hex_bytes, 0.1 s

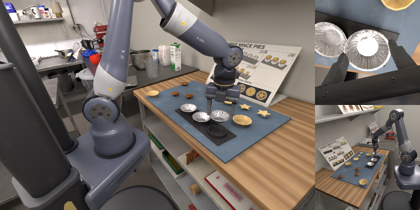R 214 349 501, 0 100 0, 85 0 -52, 72. Base. Camera 437, -5 49 87, 100 9 0

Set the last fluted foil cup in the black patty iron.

7A88008028008008005A3800800800
